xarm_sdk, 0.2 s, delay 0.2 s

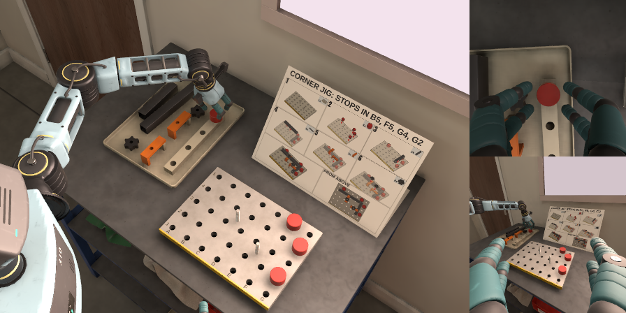R 439 -128 321, 31 94 -15, 95 -32 -2, 112, tips 19 -66 131, 19 66 131, -19 66 131, -19 -66 131. L 488 592 76, 20 18 -96, 67 -74 0, 40, tips 18 28 131, 19 -28 131, -19 -28 131, -19 28 131. Base. Camera 382 -401 1192, 10 58 -81, 99 -16 0
right.set_servo_cartesian([438.7, -128.2, 321.0, -172.0, -81.5, 63.5])
right.set_gripper_position(850)
right.move_thumb(18.6, -65.8, 131.2)
right.move_index(18.6, 65.7, 131.2)
right.move_middle(-18.6, 65.7, 131.2)
right.move_ring(-18.6, -65.7, 131.2)
left.set_servo_cartesian([487.8, 591.6, 76.4, 179.9, -15.6, 42.2])
left.set_gripper_position(307)
left.move_thumb(18.3, 28.4, 131.2)
left.move_index(18.6, -28.2, 130.8)
left.move_middle(-18.6, -28.0, 131.2)
left.move_ring(-18.6, 28.2, 131.1)
base.move(0.0, 0.0, 0.0)

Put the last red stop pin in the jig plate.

right.set_servo_cartesian([438.8, -128.1, 321.0, -172.2, -81.6, 63.7])
left.set_servo_cartesian([488.6, 590.8, 45.6, 179.8, -15.7, 42.2])
left.move_thumb(18.3, 28.8, 131.4)
left.move_index(18.6, -28.8, 130.9)
left.move_middle(-18.6, -28.7, 131.3)
left.move_ring(-18.6, 28.7, 131.3)
